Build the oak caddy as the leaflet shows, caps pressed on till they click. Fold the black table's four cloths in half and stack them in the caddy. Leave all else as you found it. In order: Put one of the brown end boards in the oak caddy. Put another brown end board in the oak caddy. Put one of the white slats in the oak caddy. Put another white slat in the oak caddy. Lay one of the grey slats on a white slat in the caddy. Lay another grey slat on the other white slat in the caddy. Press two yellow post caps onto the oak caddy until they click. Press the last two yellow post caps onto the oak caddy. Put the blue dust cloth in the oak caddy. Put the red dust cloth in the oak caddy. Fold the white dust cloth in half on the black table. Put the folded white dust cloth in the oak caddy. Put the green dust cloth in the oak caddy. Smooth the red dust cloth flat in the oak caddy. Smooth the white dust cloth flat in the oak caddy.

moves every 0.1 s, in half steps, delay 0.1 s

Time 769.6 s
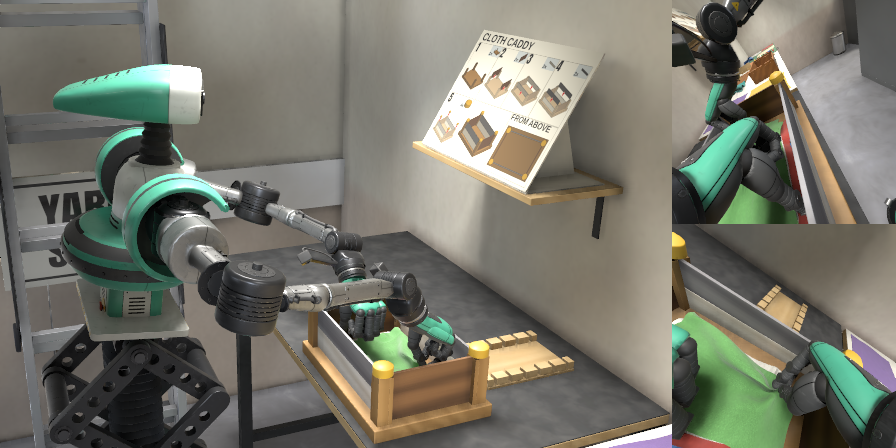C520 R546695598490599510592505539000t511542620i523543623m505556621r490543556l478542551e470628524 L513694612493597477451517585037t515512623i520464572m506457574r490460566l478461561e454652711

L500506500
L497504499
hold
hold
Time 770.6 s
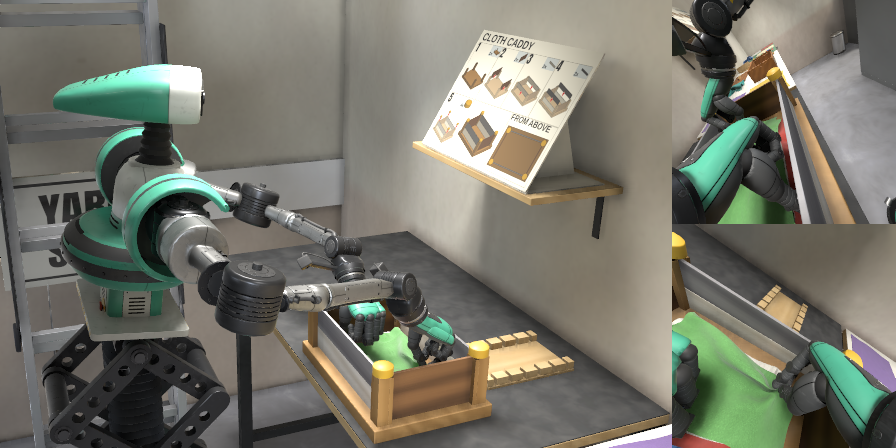C520 R546695598490599510592505539000t511542620i523543623m505556621r490543556l478542551e470628524 L513697612493597477451517585037t515512623i520464572m506457574r490460566l478461561e454653710

L500508500
L500506500
hold
L500500500
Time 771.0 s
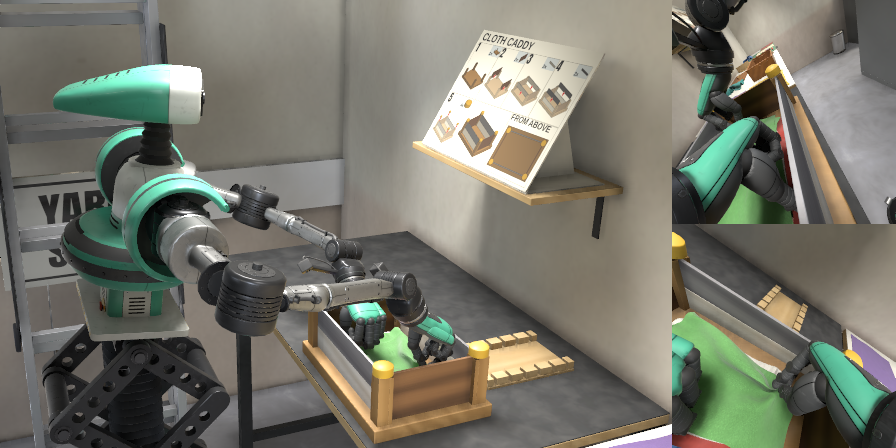C520 R546695598490599510592505539000t511542620i523543623m505556621r490543556l478542551e470628524 L513699612493597477451517585037t515512623i520464572m506457574r490460566l478461561e453654710

L500502500
L498504501
L498504501
L500504500
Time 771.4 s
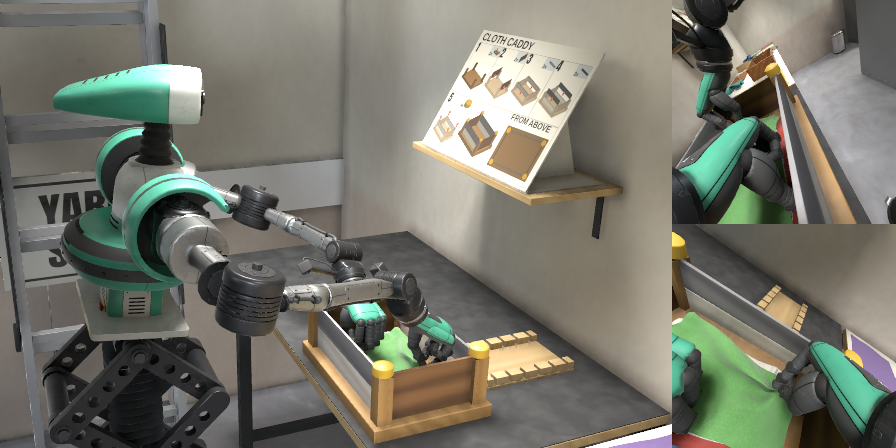C520 R546695598490599510592505539000t511542620i523543623m505556621r490543556l478542551e470628524 L513699612493597477451517585037t515512623i520464572m506457574r490460566l478461561e453655710

L500504500e502496499
L500504500e503496501
L500504500
L500506500
